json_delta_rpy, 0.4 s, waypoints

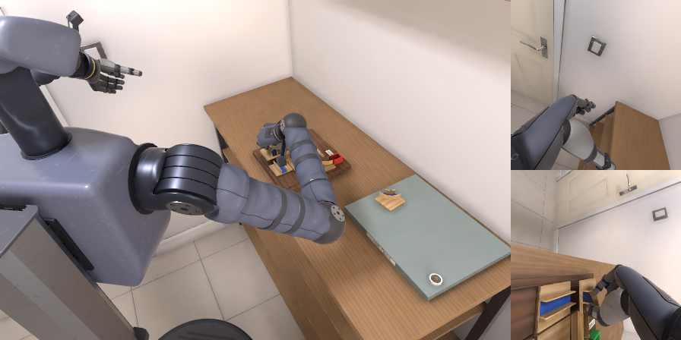R 576 -262 71, 53 -9 -84, 18 98 1, 9, tips 15 31 124, 15 64 125, 7 45 63, -10 42 56, -22 42 51. L 490 112 396, 61 -55 -56, -44 -83 33, 96, tips 15 12 123, 21 -106 124, 4 -106 125, -13 -107 122, -28 -104 102. Camera -324 -467 795, 72 23 -66, 19 -97 -13

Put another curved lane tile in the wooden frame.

{"right": {"position": {"x": -1.0, "y": -1.1, "z": -18.3}, "rotation": {"roll": 0.5, "pitch": 0.2, "yaw": 0.0}, "grip": 0.00, "thumb": {"thumb_x": 1.2, "thumb_y": 13.4, "thumb_z": -3.9}, "index": {"index_x": 2.0, "index_y": -13.3, "index_z": -4.1}, "middle": {"middle_x": 0.0, "middle_y": -0.4, "middle_z": 0.4}, "ring": {"ring_x": -0.1, "ring_y": 0.2, "ring_z": -0.2}, "little": {"little_x": 0.4, "little_y": 0.0, "little_z": 0.0}}, "left": {"position": {"x": 0.0, "y": -0.2, "z": 0.0}, "rotation": {"roll": 0.0, "pitch": 0.0, "yaw": 0.1}}}
